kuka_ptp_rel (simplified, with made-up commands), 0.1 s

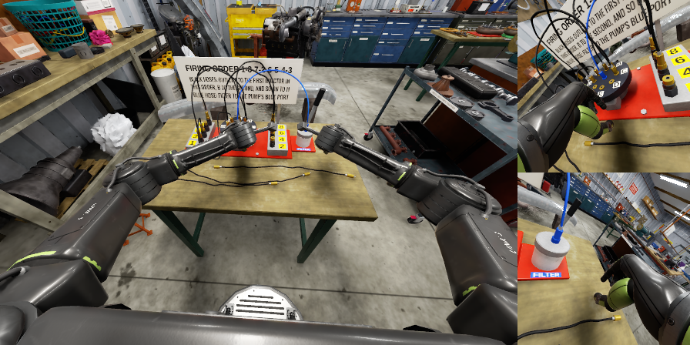R joints 68 34 -75 84 17 -83 89, 651 -254 100, 27 -15 -95, 76 -57 30, 14, tips 15 26 124, 15 68 126, 6 43 74, -10 40 66, -21 39 59. L joints 67 20 -73 81 17 -83 84, 646 103 103, 25 2 -97, -88 -41 -24, 14, tips 15 -27 124, 15 -68 125, 6 -43 74, -10 -40 66, -21 -39 59. Torso joints 456. Base. Head 3 49. Camera 102 3 571, 65 4 -76, 6 -100 0

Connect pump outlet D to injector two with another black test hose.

R: PTP_REL {A1 0.27, A2 0.39, A3 -1.04, A4 -0.39, A5 0.09, A6 -0.84, A7 -2.79}
R: GRIP(13.8)
L: PTP_REL {A1 0.37, A2 0.08, A3 -1.45, A4 0.43, A5 0.01, A6 -1.72, A7 -2.64}
L: GRIP(13.9)
